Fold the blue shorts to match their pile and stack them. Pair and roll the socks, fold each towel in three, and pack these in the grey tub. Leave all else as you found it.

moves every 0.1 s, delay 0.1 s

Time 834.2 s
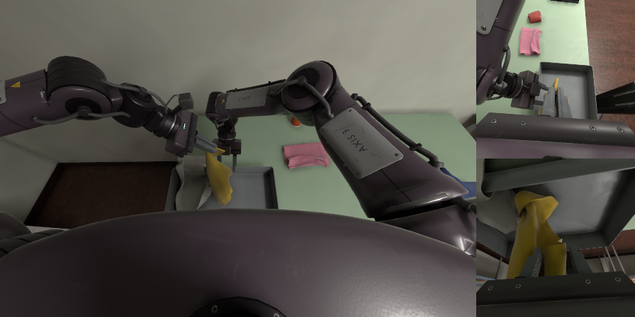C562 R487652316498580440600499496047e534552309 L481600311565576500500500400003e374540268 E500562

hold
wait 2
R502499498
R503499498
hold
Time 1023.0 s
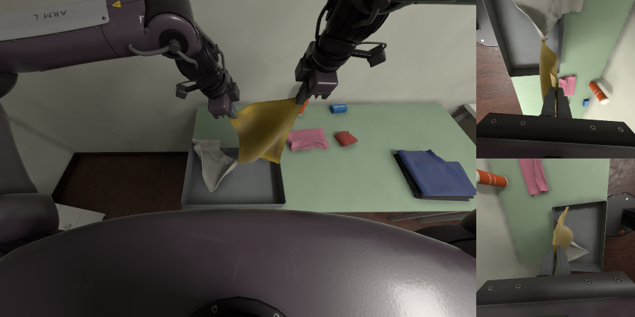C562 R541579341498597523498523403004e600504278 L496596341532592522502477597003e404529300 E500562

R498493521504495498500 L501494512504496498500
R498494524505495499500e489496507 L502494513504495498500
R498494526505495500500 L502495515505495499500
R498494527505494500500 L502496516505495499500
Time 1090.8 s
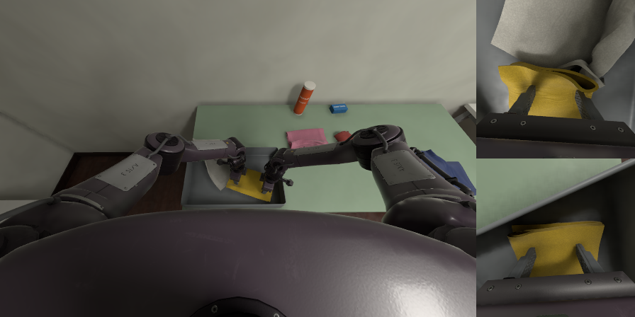C562 R535708318495600501472500404070e583580299 L499709329505600499528500596070e448589300 E500562

R503501495500495500500 L499502488499495500500
R503501495500495500500 L499502488500494500500
R503501496500495499500 L499501488500494500500
R503501496500495499500 L500502488499495500500
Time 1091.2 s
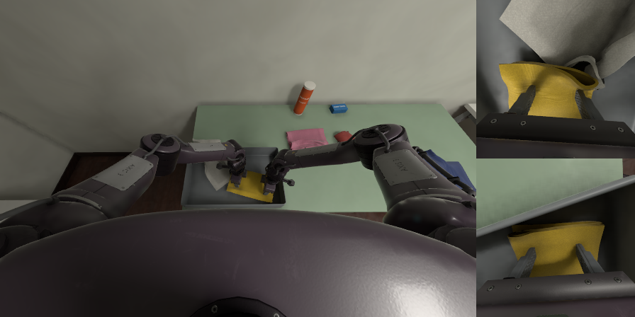C562 R536708316495600501479500402070e583580299 L499709325505600499521500598070e445590300 E500562

R502501496500495500500 L500502489499496500500
R502501497499496500500 L499501491500496500500
R501501497 L499502493
hold
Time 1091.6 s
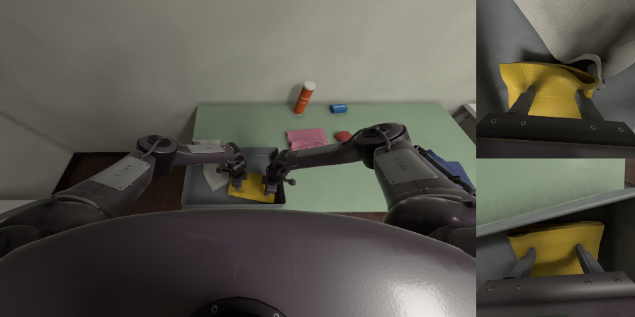C562 R537708315495600500486500401070e583579299 L499709322505600499515500599070e443591299 E500562

R500502498500500500500
hold
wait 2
R501501497 L499501496499499500500
R501501497500498500500 L499501494499498500500
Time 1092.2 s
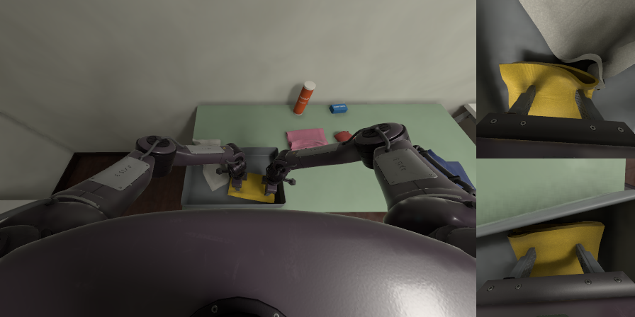C562 R537708315495600501486500401070e584579299 L500709322505600499514500599070e444591299 E500562

R502501496500497500500 L499502491500497500500
R503501495500496500500 L499502488500496500500
R503502494500495500500 L500502487500495500500
R503501494500495500500 L500501487500495500500
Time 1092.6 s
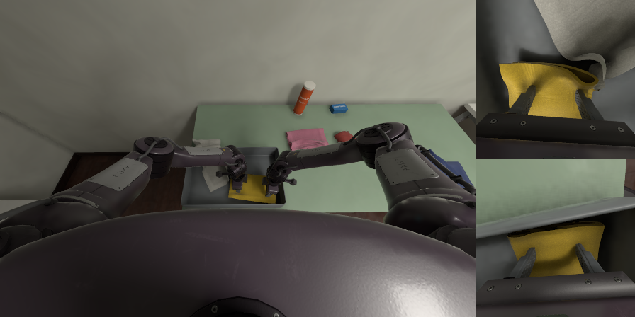C562 R538709314495600501492500400070e584579299 L500709318505600500508500600070e441592299 E500562

R503501494500496500500 L501502487499495500500
R503502494500496500500 L501502487499495500500
R503501495500496500500 L501502489500496500500
R503501496500497500500 L500502491500497500500
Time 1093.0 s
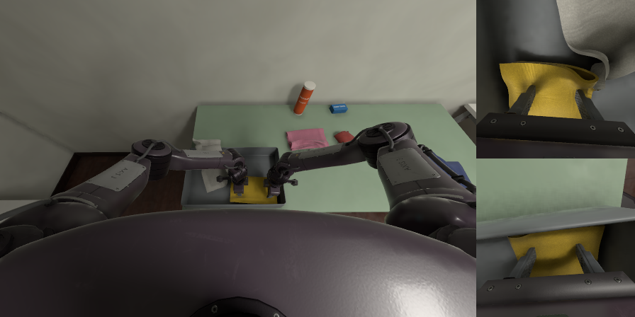C562 R539708312494600501498500400070e585578299 L501709314505600500502500600070e440593298 E500562

R502501497 L500501493
R501501497499499499500
hold
R500501499500500500500 L499502498
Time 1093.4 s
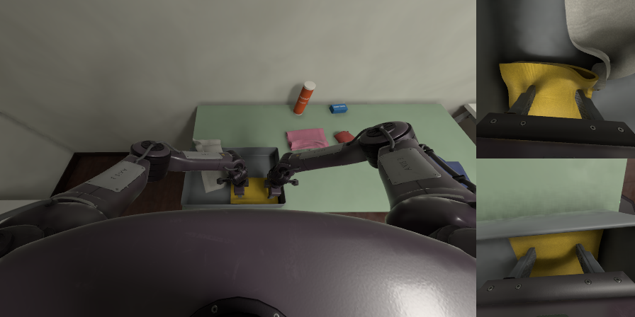C562 R539708312495600500500500400070e585578299 L501709313505600500500500600070e439594297 E500562

hold
hold
hold
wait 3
R500492498e505499498 L499492498
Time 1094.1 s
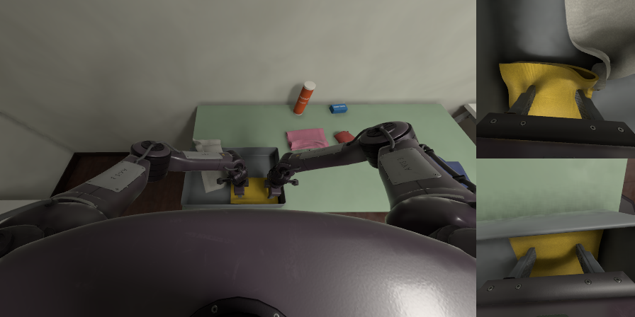C562 R539708312494600500500500400070e586578299 L501709313505600500500500600070e440594297 E500562

R500482498e513495495 L499481498
R499471500e519493492 L500471499
R499464500e520488493 L499464499500499500500
R500463499 L498461500
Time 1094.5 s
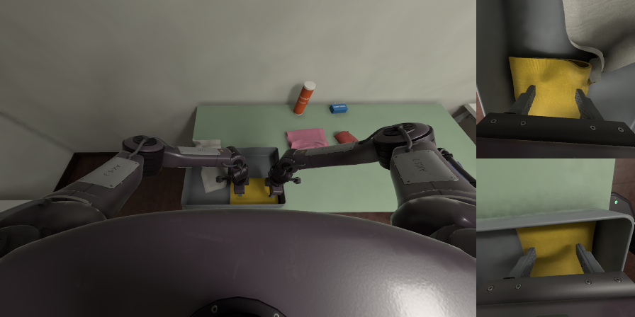C562 R539697311494600500500500400070e593574295 L501697313505600500500500600070e434589300 E500562

R500463500 L495462500
R502465499 L492464500
R503466499501500500500 L489464500501500500500
R505466499 L486465501
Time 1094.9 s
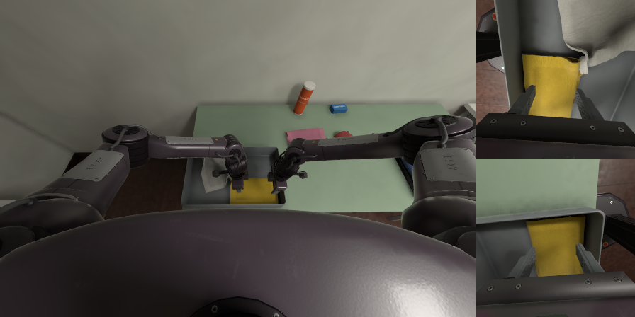C562 R540682311494600501500501400070e601566293 L498681313506600501500499600070e427582303 E500562

R506466499502500500500e512480495 L483465501501500499500e478480504
R507467499 L479466500502500499500
R508468498502500500500 L476467501502500499500
R509469498502500500500 L474467501502500499500
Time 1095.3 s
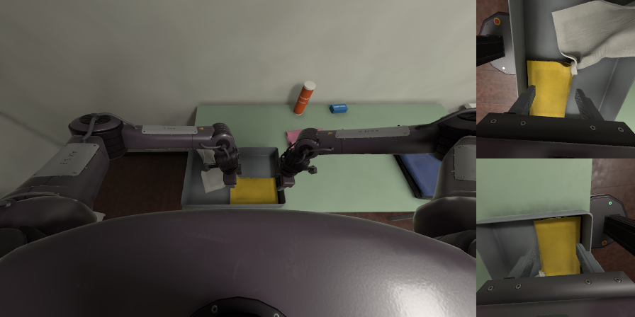C562 R544667311494600504500504400070e608557289 L490666314507600503500497600070e415574303 E500562

R511470498502500500500 L471468501502500499500
R512471498502500500500 L468469502502501498500
R512473498502500501500 L468471502502501498500
R510479498502500501500 L473477502502500499500
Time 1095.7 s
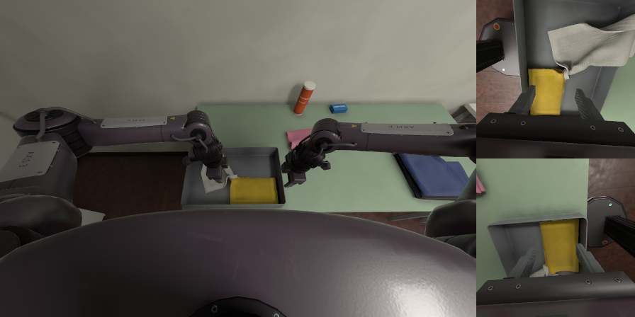C562 R549654311493600507500507400070e615551281 L476652316510599507500493600070e400566298 E500562

R507486498502500500500 L481485500502500499500
R504493499 L490492500
hold
hold
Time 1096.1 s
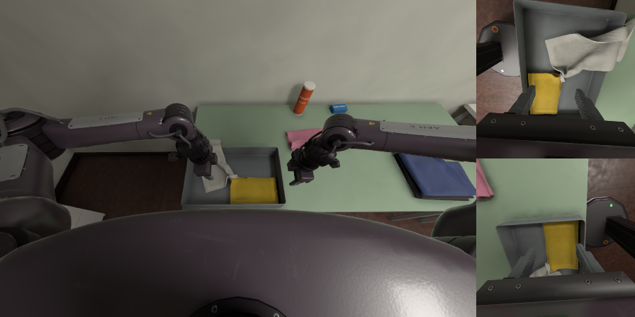C562 R552650311493599509500509400070e618550278 L471648316511599509500491600070e394563294 E500562

hold
hold
hold
L500500498
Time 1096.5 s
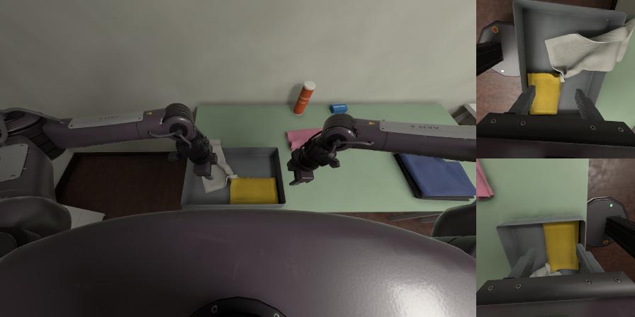C562 R551651311493599509500509400070e617550278 L471648316511599509500491600070e394563294 E500562

R500500497 L501501499
R500500498
hold
hold
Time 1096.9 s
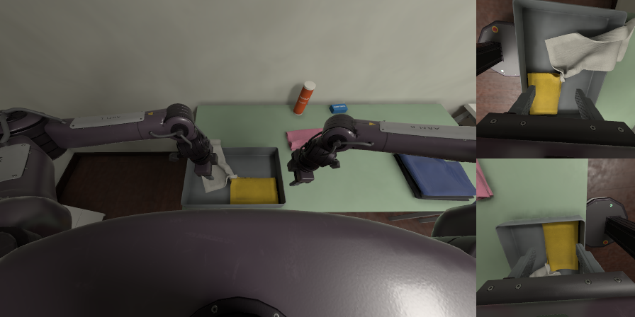C562 R551651311493599509500509400070e618550278 L472648316510599508500491600070e394564294 E500562

hold
B503501502
B511503508
B522505516
B531508523
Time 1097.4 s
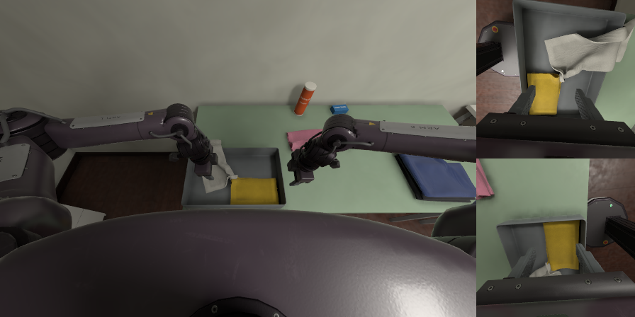C562 R551651312493599509500509400070e616550283 L471648317510599509500491600070e393564298 E500562

B537510527
L497501502 B540510528
B538509526
L500498495500500500500 B531508522
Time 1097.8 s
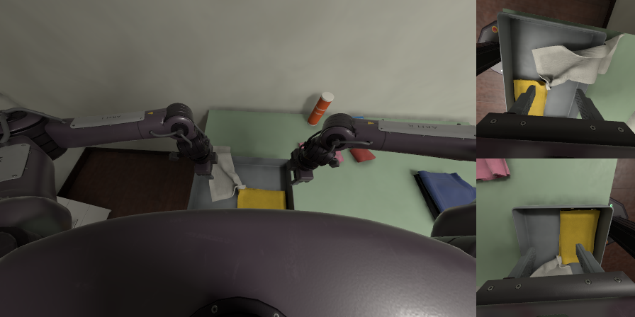C562 R551651311493599508500508400070e617550280 L472649316511599508500492600070e394563294 E500562

B521506516
B510503508
hold
hold
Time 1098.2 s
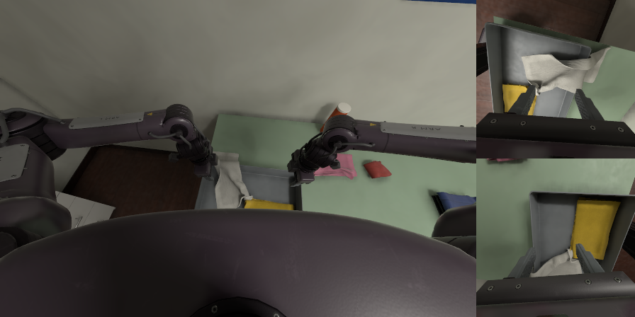C562 R552651309493599508500508400070e619550275 L472648315511599508500492600070e395563292 E500562

B493499495
B489498492
hold
hold
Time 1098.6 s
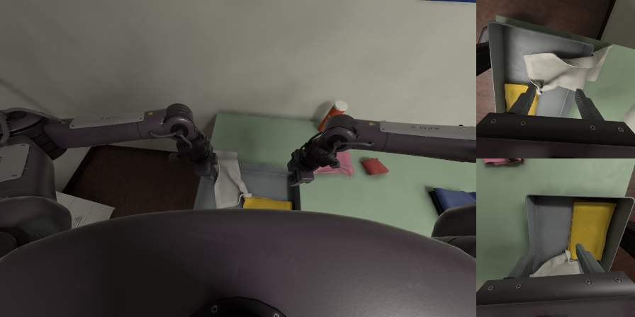C562 R552651310493599508500508400070e618550277 L472648316510599508500492600070e395563294 E500562

hold
hold
hold
hold
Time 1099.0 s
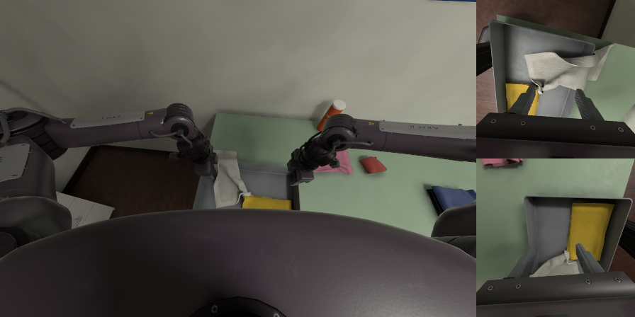C562 R552651311493599508500508400070e618550278 L472649316510599508500492600070e395563294 E500562

hold
hold
hold
hold
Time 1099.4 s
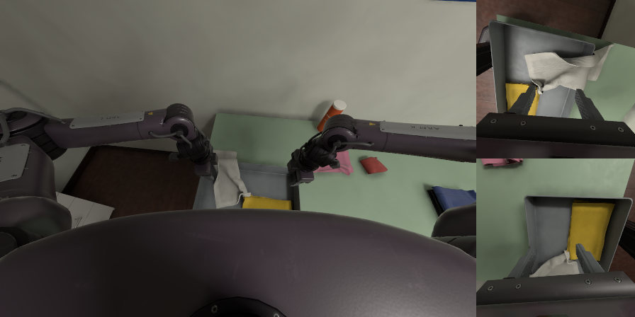C562 R551651311493599509500509400070e618550278 L472648316510599508500492600070e394564295 E500562

hold
hold
hold
hold
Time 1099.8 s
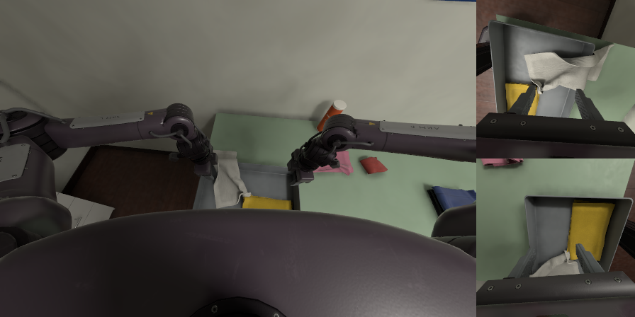C562 R551651311493599509500509400070e618550277 L472648316510599508500492600070e395563294 E500562

hold
B499500499
B497499498
B495499497
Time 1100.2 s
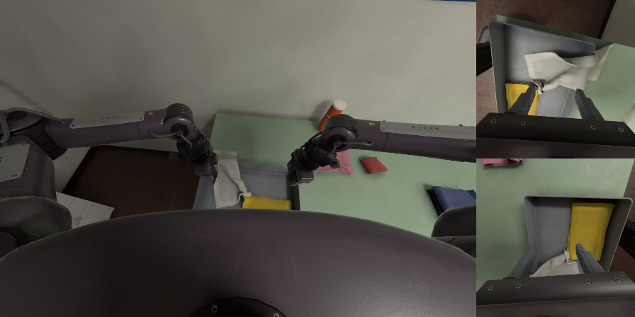C562 R552651311493599509500509400070e618550277 L472648316510599508500492600070e395563294 E500562

B495499496
R500499498500500500466 L500499498500500500466 B500500500
R500496500 L498500506
R500492503500501501500 L494502520501501500500
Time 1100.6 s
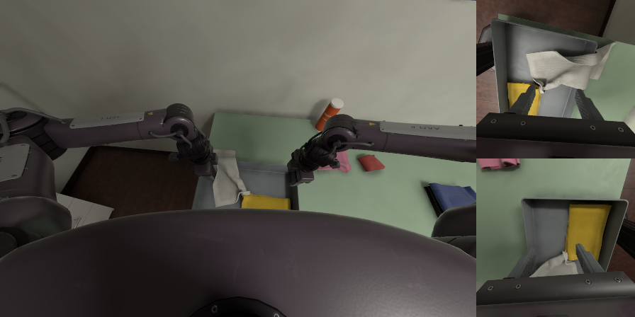C562 R551650311493599509500509400070e617550279 L471648317510599508500492600070e394564296 E500562

R501488504500502501500 L491503532501502500500
R502483501500503501500 L490502537502503501500
R503480500501503502500 L490501540502503501500
R503480500501503502500 L490502542502503501500
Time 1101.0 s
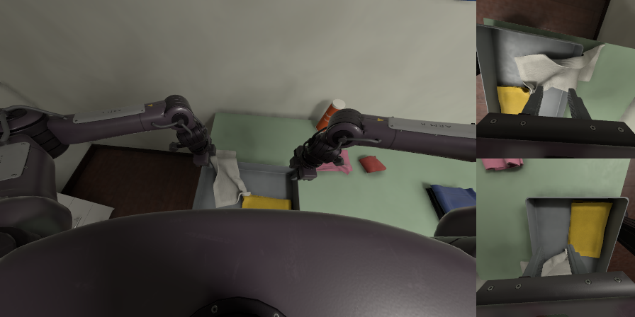C562 R552644312492599509496509400036e620548273 L468650330510599509503490599036e396563295 E500562

R504481501500503502500 L489503543502503501500
R503481503500503502500 L488503544502503501500e514496511
R502481504500503502500 L489503544502503500500e516495512
R502481502500503501500 L489502543502503500500
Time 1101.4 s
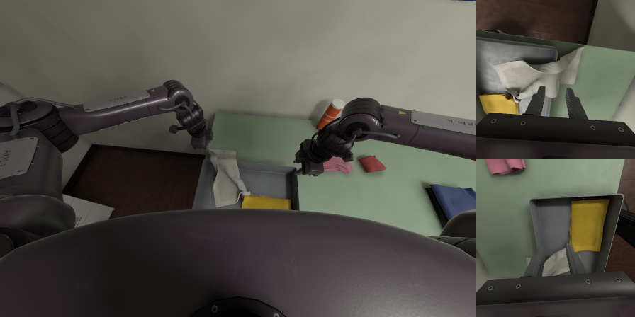C562 R554636313489599510491509401036e622546269 L464651350509599511508488599036e402561300 E500562

R502484501500502501500 L490502535502503501500
R502489500500501501500 L493501525502502501500
R501493499500501501500 L496500513
L498499503
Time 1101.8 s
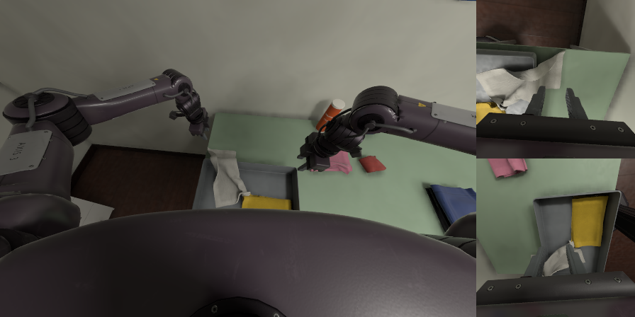C562 R555630314487599510488509401036e623545266 L460653364509599512512487598036e407561303 E500562

hold
hold
hold
R499499499
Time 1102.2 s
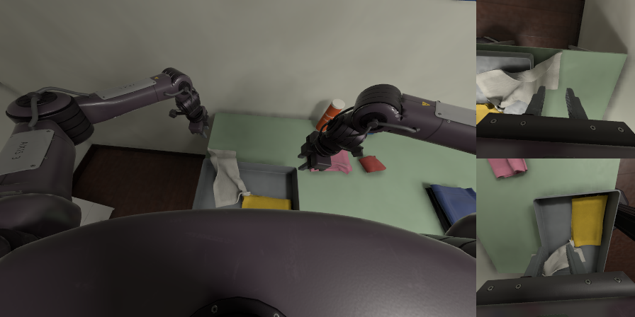C562 R555630314487599510488509401036e623545267 L460652365509599513512486598036e407561303 E500562

R499499500
L500499500
R499499500
hold
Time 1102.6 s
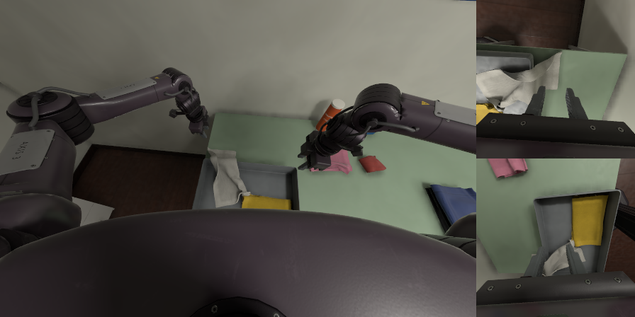C562 R555630315487599510488509401036e623544267 L460652365509599513512486598036e407561303 E500562

hold
L499500498
R499502498 L499502498
R499508498e498506503 L499508498e503508501
R499515499e498513503 L499515499e503515502
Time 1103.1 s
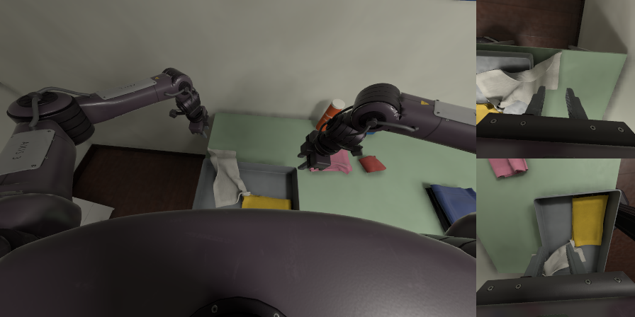C562 R555631314487599510488509401036e623545267 L460653365509599513512486598036e407562303 E500562

R500521500e499520503 L499522499e503521502
R500525499e499524503 L500525500e504525501
R500522499e499521503 L500521499e503522501
R500519499e499519503 L499519498e502520501
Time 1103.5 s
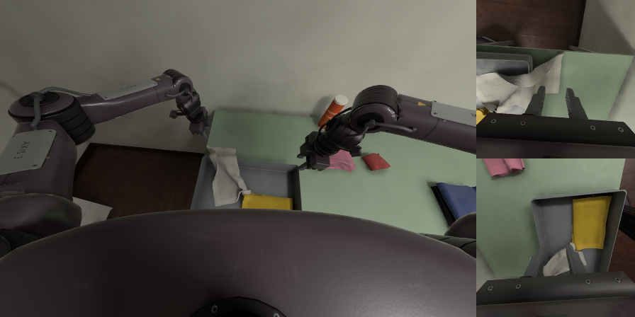C562 R555632314487599510488508401036e623546267 L460655365509599513512486598036e408563303 E500562

R499518498e499520503 L499519498e502520501
R499518498e499520503 L499518498e502520501
R499519499e499520503 L499518499e503521501
R500518499e499518503 L499517499e503519501
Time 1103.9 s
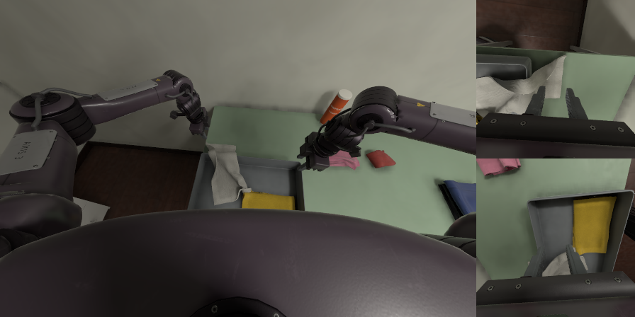C562 R555632315487599510488509401036e623546268 L460654365509599513512486598036e407563303 E500562

R500515499e499516502 L500516499e503516502
R500516499e499518502 L500516499e502518502
R499514498e499520502 L499514498e501520501
R499509498e499513502 L499509499e501513501
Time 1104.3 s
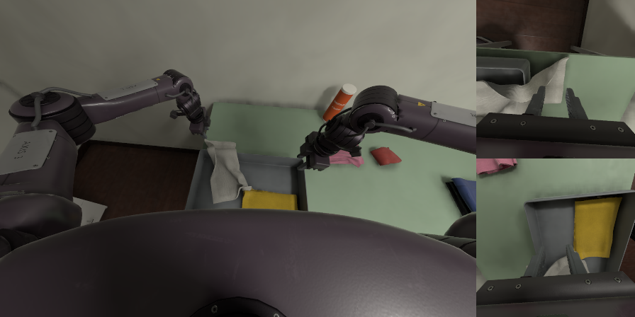C562 R555631315487599510488509401036e623545267 L460653365509599513512486598036e407562303 E500562

hold
hold
R499499499
L499500498
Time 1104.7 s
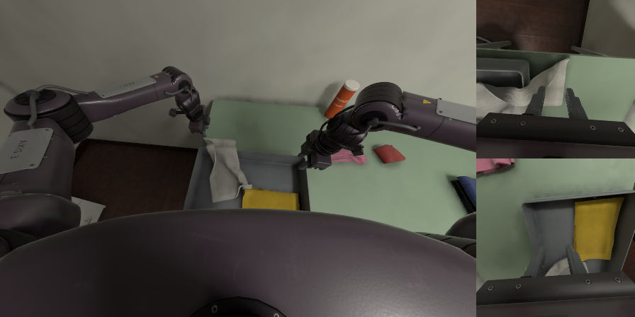C562 R555629314487599510488509401036e623543267 L460652365509599513512486598036e407560304 E500562

hold
L499502501500500500496
L498505505498500501500
L497510509496500502500
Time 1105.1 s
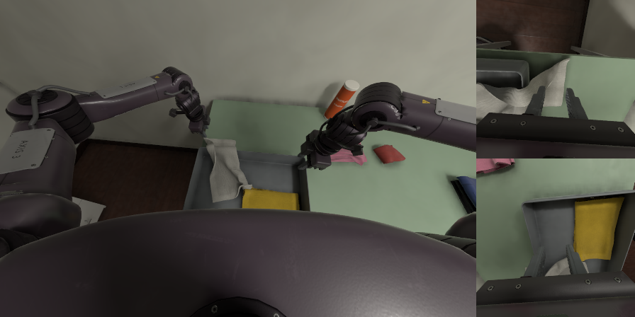C562 R555629315487599510488509401036e623543267 L460653367508599511512488598032e409560305 E500562

L497515513495500503500
L496518513495500503500
L496519511495500503500
L497519509496500503500
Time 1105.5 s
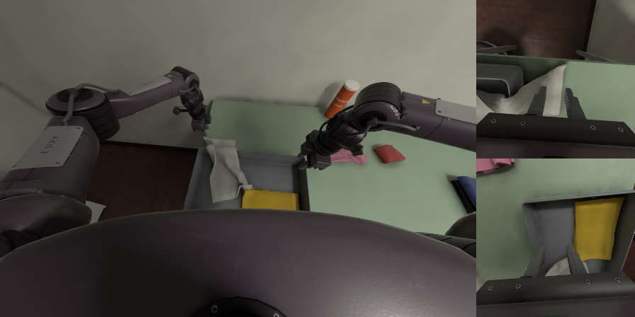C562 R555629315487599510488509401036e623543267 L458661372504600503512496599032e423564309 E500562

L498521506496500502500
L497521501496500502500
L498516499497500502500
L499511501500499501500
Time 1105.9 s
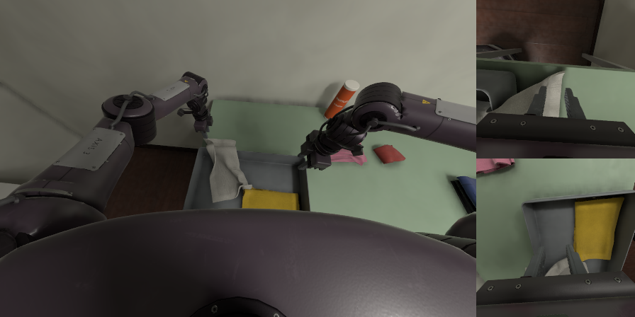C562 R555629314487599510488509401036e623543267 L458670374501600496513504599032e445570309 E500562

L499508501501499501500
L497508499499500501500
L498509498
L497507495498500501500
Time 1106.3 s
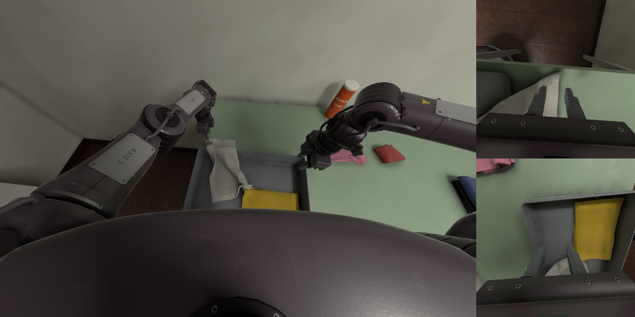C562 R555629315487599510488509401036e623543267 L458674376500600496513504599032e452574307 E500562

L497503495
hold
hold
hold
hold
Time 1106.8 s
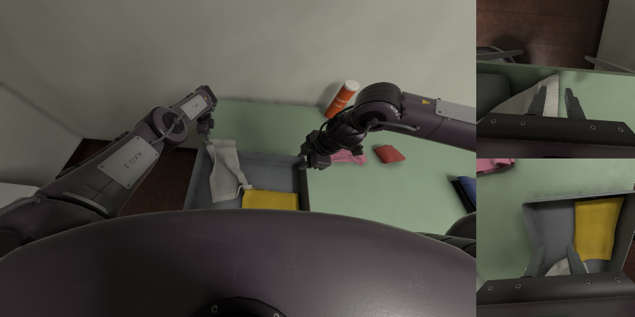C562 R555629315487599510488509401036e623543267 L458676376499600495512505599032e453575307 E500562

hold
R499502499
R499507499e499508503 Le496499503
R499511499e499514502 Le493500506
R499514499e499516502 Le491502506
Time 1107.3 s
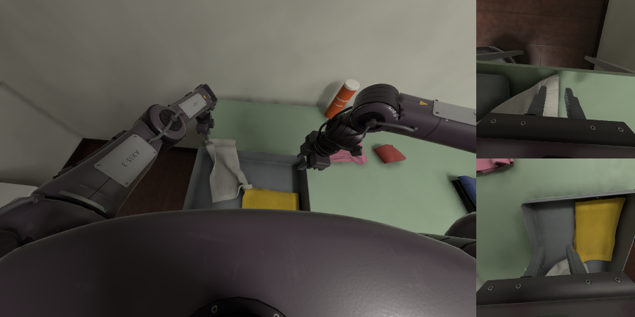C562 R555630315487599510488509401036e623544268 L457673376499600495512505599032e451572308 E500562

R499515499e499516502 Le490502506
R499514499e499516502 Le489502505
R499512498e499514502 Le490503504
R499509498e499510502
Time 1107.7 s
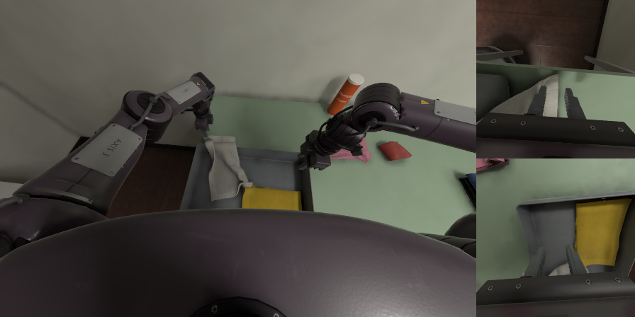C562 R555630314487599510488509401036e623544267 L458666376499600495512505599032e445565311 E500562

R499505499e500505502 L499499496
hold
hold
hold
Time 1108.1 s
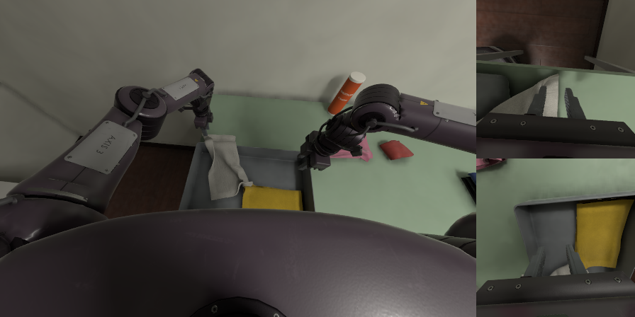C562 R555630315487599510488509401036e623544267 L458665376499600495512505599032e445565311 E500562

R499499499
hold
L499500496
L499502496
L498504495
L498506495
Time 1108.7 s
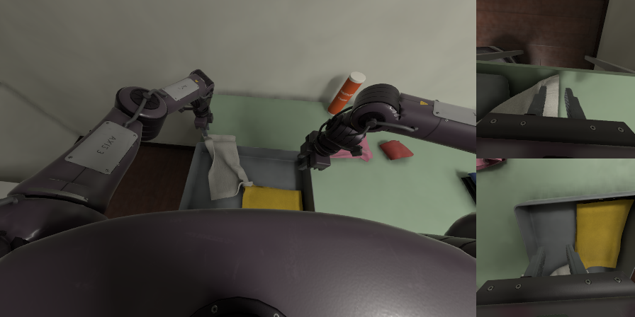C562 R555630315487599510488509401036e623544267 L458666375499600495512505599032e445565311 E500562

L498507494499500500500
L498507494
L499506495
L499505495500499499500
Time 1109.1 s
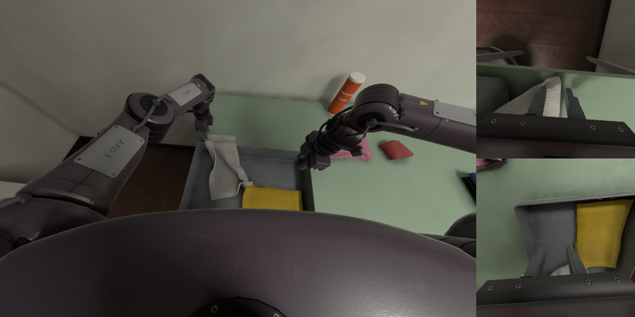C562 R555630315487599510488509401036e623544267 L457669375499600494512506599031e448569310 E500562

L499504495
hold
hold
hold
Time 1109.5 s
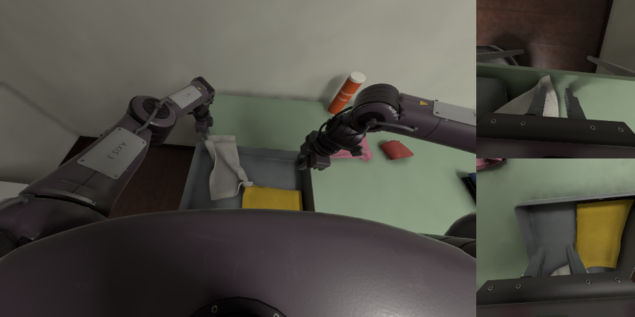C562 R555630315487599510488509401036e623544267 L457671374500600493512507599032e448569310 E500562

hold
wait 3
L499500497
L499501496
L499502496
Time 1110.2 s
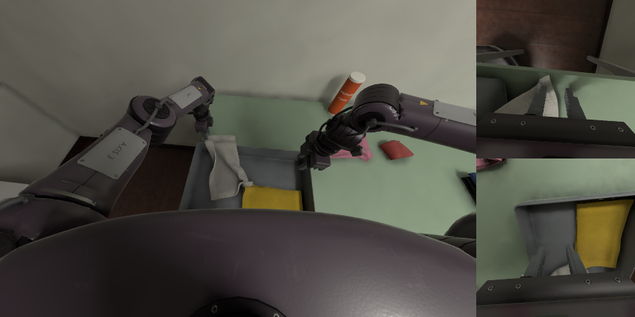C562 R555630315487599510488509401036e623544267 L457671374500600493512507599032e448570309 E500562

L498502496500500500500
L499503496
L499503496
hold
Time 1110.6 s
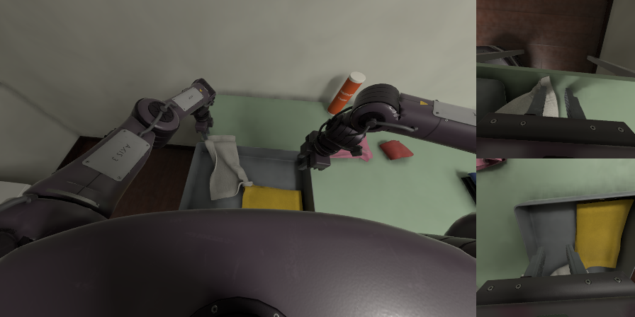C562 R555630315487599510488509401036e623544268 L457672374499600493512507599032e450571309 E500562

L499503496
hold
hold
hold
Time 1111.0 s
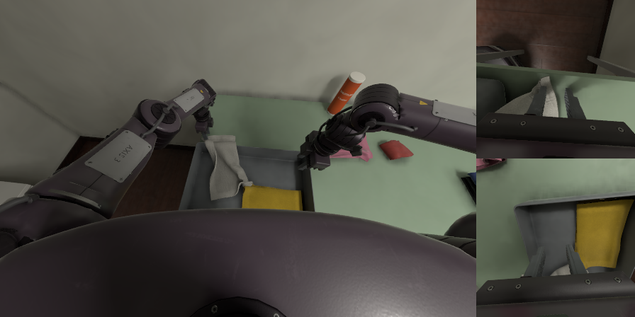C562 R555630315487599510488509401036e623544268 L457672374499600493512507599032e450571309 E500562

hold
L499503496500500500468
hold
L499502496
hold
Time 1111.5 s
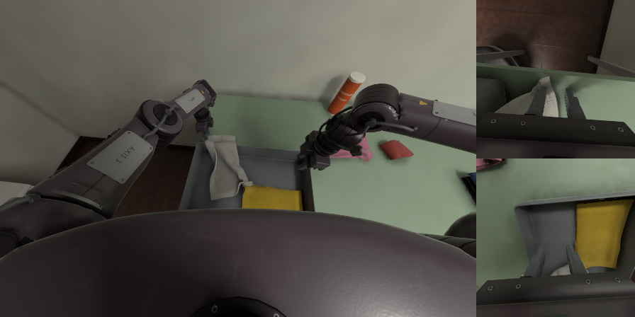C562 R555630315487599510488509401036e623544268 L457672374499600493512507599031e451572309 E500562

hold
hold
hold
hold
L499502498
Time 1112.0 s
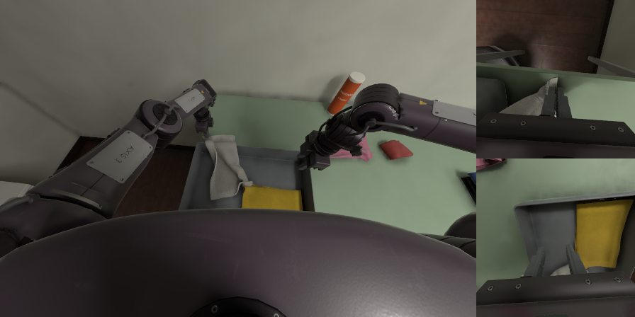C562 R555630315487599510488509401036e623544268 L457672374499600493512507599003e450572309 E500562

hold
hold
hold
L498501497
hold
